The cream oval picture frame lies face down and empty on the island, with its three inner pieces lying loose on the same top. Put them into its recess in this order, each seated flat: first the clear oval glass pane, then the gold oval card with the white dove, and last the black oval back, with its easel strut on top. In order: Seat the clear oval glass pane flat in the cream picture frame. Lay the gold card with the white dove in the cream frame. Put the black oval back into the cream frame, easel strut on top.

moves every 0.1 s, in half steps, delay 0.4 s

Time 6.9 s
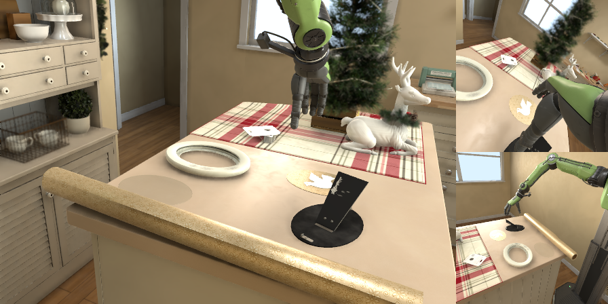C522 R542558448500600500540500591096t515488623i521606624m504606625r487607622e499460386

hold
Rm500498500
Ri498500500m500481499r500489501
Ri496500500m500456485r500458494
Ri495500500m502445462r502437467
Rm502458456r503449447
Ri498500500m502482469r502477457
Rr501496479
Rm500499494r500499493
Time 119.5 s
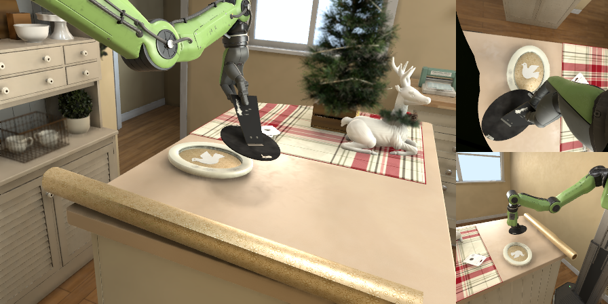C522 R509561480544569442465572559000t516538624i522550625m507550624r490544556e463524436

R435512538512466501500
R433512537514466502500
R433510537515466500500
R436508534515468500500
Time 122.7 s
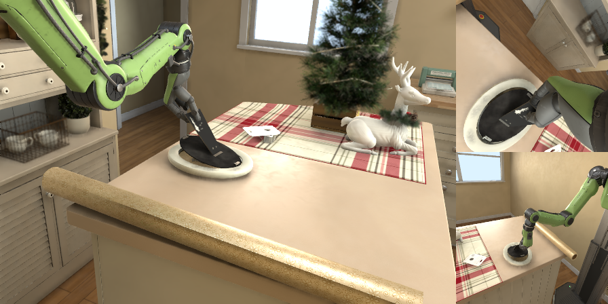C522 R480580500566575495432562539000t515538624i522550625m506551625r490544556e438543432

R491518504499496502500t500514494i500495498m500496498
R488522505499496502500t499512496i500496499m500497499
R490522505499496502500t499510497i500496499m500498499
R491522504499496502500t499509497
R493522504t499508497
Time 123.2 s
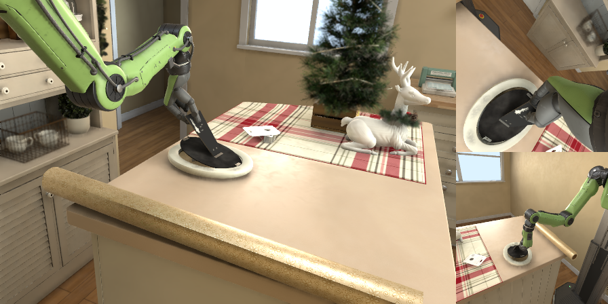C522 R479580500565576495431562539000t515538624i523551625m506551625r490544556e438543432

R495514503500498500500t499507497
R498506499t500506498i498496498
hold
R500500500m500497499
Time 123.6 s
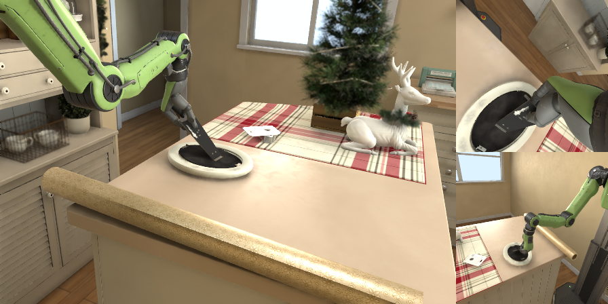C522 R477586501565576497430561536000t515539624i524552626m506553626r490544556e436543432

Rt500504499i499497499m500498499
Rt500502500i500499500m500499500
Rt500499500i500501500m500501500
R499500502t500498500i500502500m500502500
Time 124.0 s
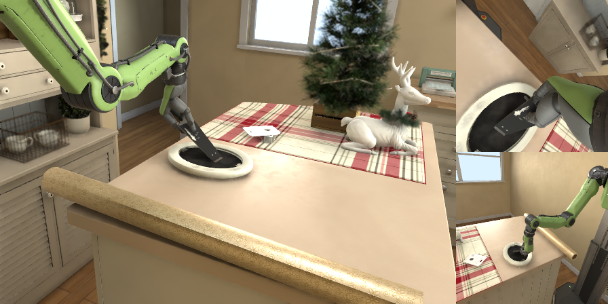C522 R476587501565576497429561536000t514538624i523552625m506553626r490544556e436544432

Rt500496500i500503500m500503500
R498498501500500500500t500496500i500504500m500504500
Rt500488500i500515500m500513500r500498504
R496496501t500480500i500516499m500520499r500497506
R494494500t501474500i500521500m500524499r500497507
R491490502499500502500t501472500i500528500m500526500r500499505
R489488503t501477500i500530500m500527500r500500504
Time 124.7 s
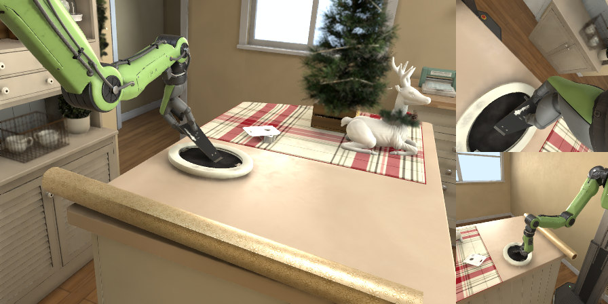C522 R476587501564576497429561536006t514535624i524555626m506556626r490544556e436543432

R484482506501500502500t500481499i500523499m500524500
R479478509501500502500t500488499
R473468509501498504500t500493499i500506499
R470458510503498505500
